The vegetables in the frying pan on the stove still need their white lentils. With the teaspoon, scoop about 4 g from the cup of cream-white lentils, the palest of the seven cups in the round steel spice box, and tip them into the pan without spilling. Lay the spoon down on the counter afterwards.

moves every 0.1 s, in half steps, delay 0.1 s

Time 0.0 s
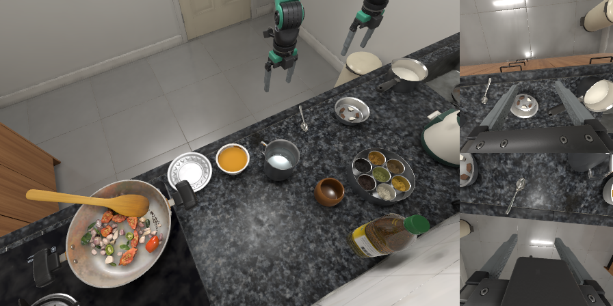C561 R535656405500600500410500455080e528552448 L609650440500600500590500544080e609546484

hold
R498512515498500501500
R495528539496500499500
R494538561494498500500
R493536565493498498500
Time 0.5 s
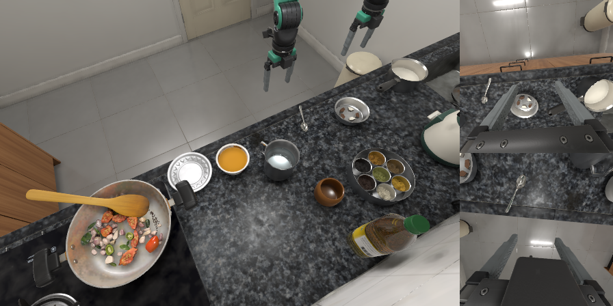C561 R534659408500600499410499455080e527554451 L609650440500600500590500544080e609546484

R494524548
R496514526
hold
hold
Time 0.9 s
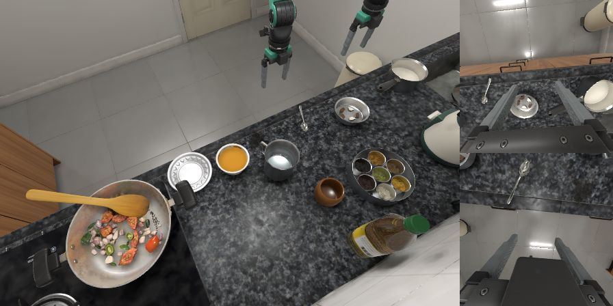C561 R533663416501600496411499455080e525560463 L609650441500600500590500544080e609546484

hold
B500499499
B503495493
B508488482
B514478469
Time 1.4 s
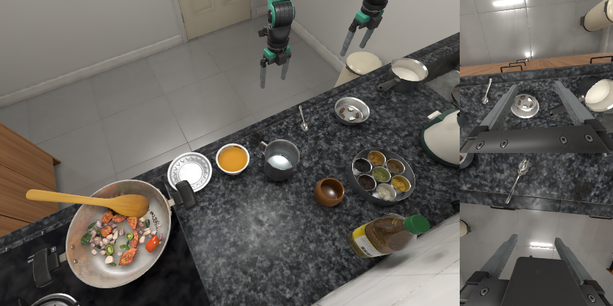C561 R532663416501600496410499456080e525560462 L607650439500600500590500543080e609546483

B518469457
R497498499 B522461447
B526455437
B529449429
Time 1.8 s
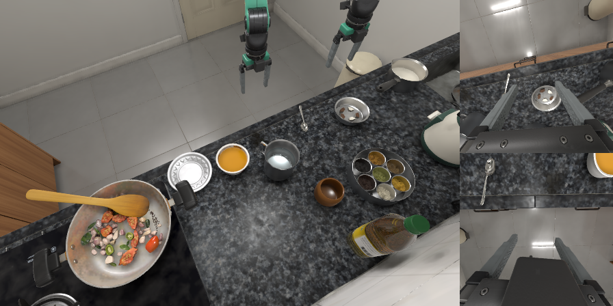C561 R511663408500600496405499468080e512560456 L589650422500600500595500532080e598546467

B531444423
B532441420
B533440418
B532441418
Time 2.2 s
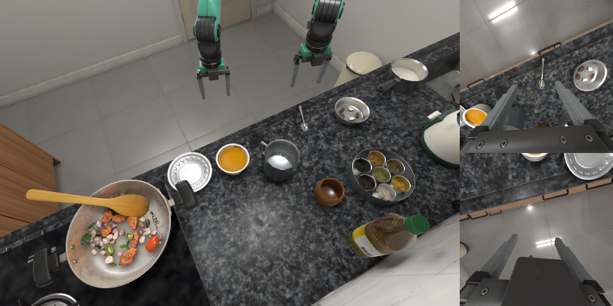C561 R473663401500600496401499489080e486561449 L552650398500600500599500510080e572546441

B531442420
B530445425
B528450431
B525456438
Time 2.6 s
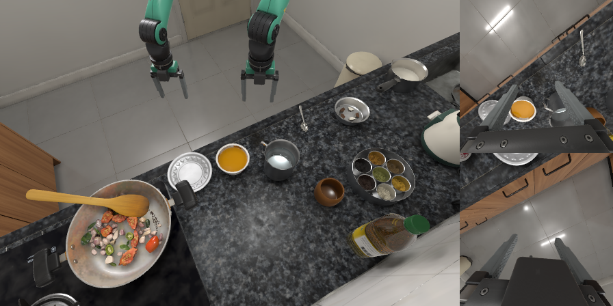C561 R435663403499600496401499511080e457561447 L511650382500600500599500488080e539546420

B521463448
B517471459
B513480471
B507489483
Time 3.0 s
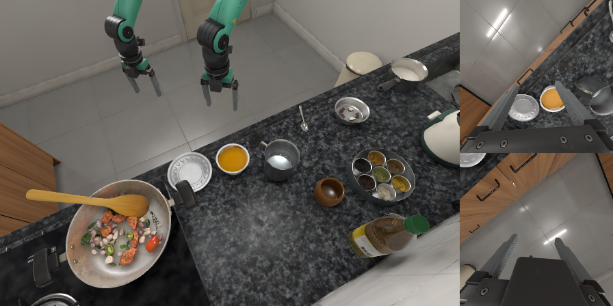C561 R411663409498600496403499525080e438561449 L484650378500600500597500474080e515546410

hold
hold
hold
hold
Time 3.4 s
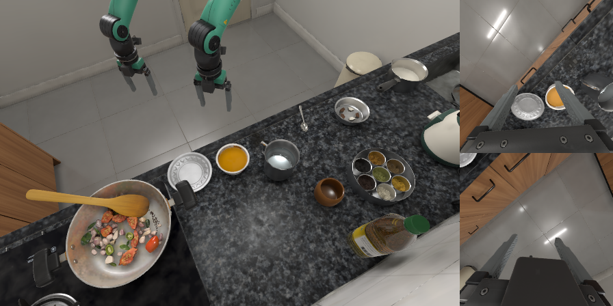C561 R409663410498600497404499527080e434561450 L481650377500600500596500472080e510546409

hold
L484506472484516512493
L468508440465532524486
L463500400441548530500
L469482373422556531485
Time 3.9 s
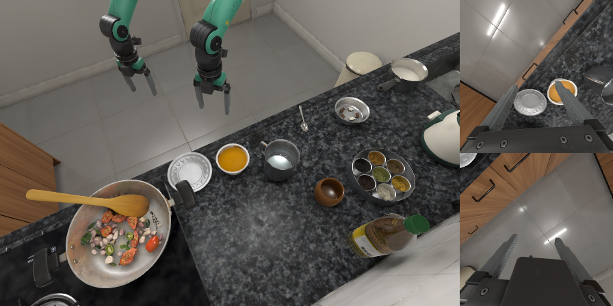C561 R409663410498600497404499527080e434561450 L478651373494600493594503465073e512549411

L493454357408558523500
L523430354402556513493
L560416368405548496500
L592414389412540481493
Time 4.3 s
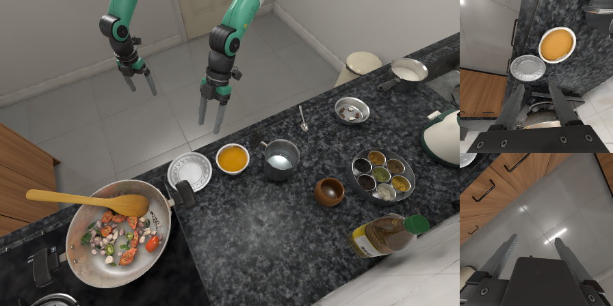C561 R409663410498600497404499527080e434561450 L476645350471584453577491437051e524557418

L619420414422530464500
L631416430426522459493
L613370436416512477500
L594322441404510498493
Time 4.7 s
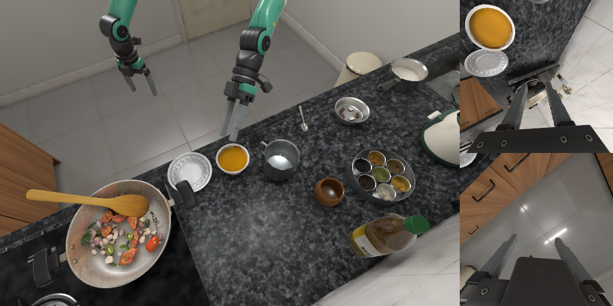C561 R409663410498600496404499527080e434561450 L493632334470559425557448436037e536563427

L600316463406512487500
L624346489415508460496
L640376519423502430500
L635388539426498416500
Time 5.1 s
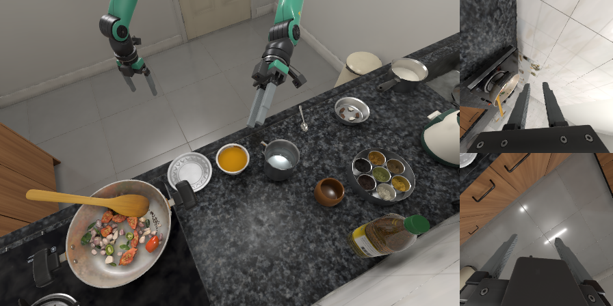C561 R409663410498600496404499527080e434560450 L511604327467517407546417468026e543565437

L622400557431498407500
L609418571440496400500
L595444583453496394500
L587470590464496391500
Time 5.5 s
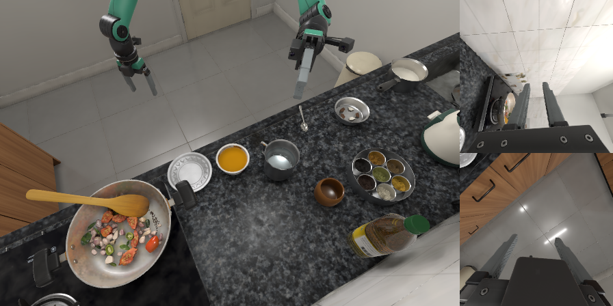C561 R409663410498600497404499527080e434560450 L533587335470496405495400506026e545566450

L576498595478496387500
L573524598492496387500
L569552605509496389500
L570574610523496393500
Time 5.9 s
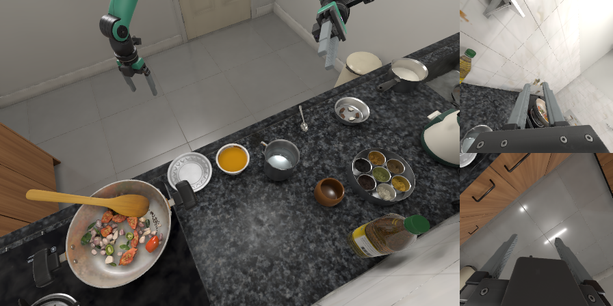C561 R409663410498600497404499527080e434560450 L547585351470501405435427520026e537564460

L570592619539496405500
L567602627551496416500
L560606639561494431500
L551600643566494446500
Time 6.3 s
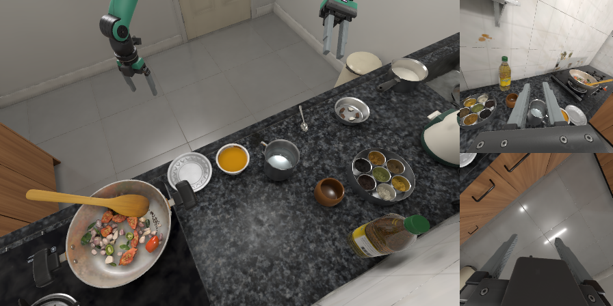C561 R409663410498600497404499527080e434561450 L559599371482533407404474509026e522561461

L535582631561494463500
L521560607550496478500
L509536568532496489500
hold
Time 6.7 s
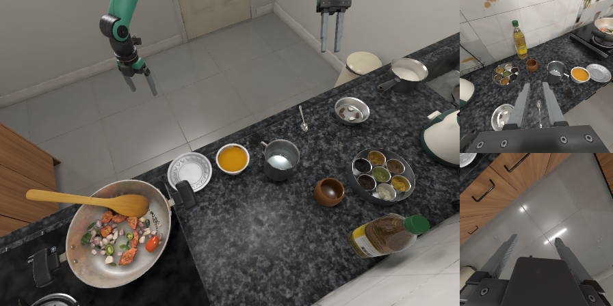C561 R409663410498600497404499527080e434561450 L566613394498565424400498501026e510557452

hold
hold
hold
hold
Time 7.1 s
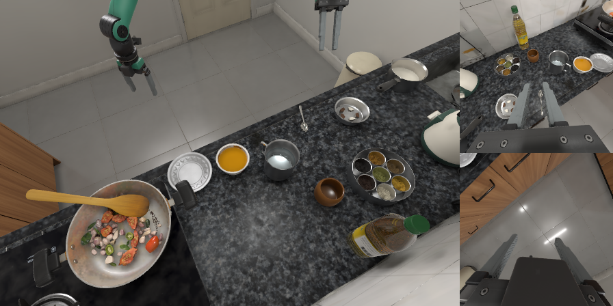C561 R409663410498600497404499527080e434561450 L566615398500571429400500500026e509556451

hold
L502500501
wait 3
L503502499
R500504500e500504500 L503506499
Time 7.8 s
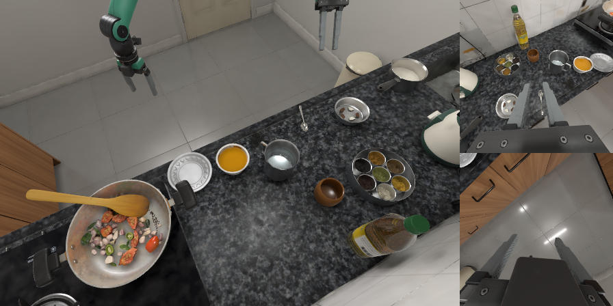C561 R409663410498600497404499527080e434561450 L566615398500571429400500500026e509556451

R500514500e500514500 L500514500e503514499
R500524500e500526500 L500524500e500526500
R500536500e500538500 L500534500e500536500
R500546500e498544499 L500544500e502546501
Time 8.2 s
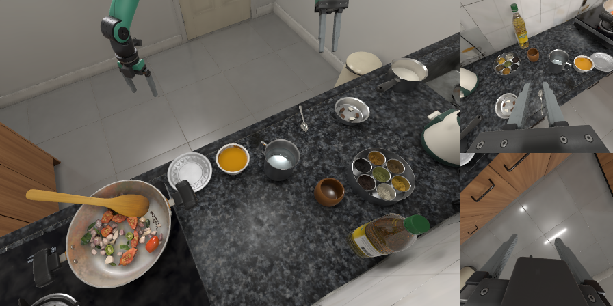C561 R409665410498600497404499527080e434562450 L566618398500571429400500500026e509558451

R500556500e495546493 L500556500e503552499
R500562500e492544486 L500562500e503554499
R500562500e492544486 L500562500e503554499
R500556500e497548494 L500556500e503552499
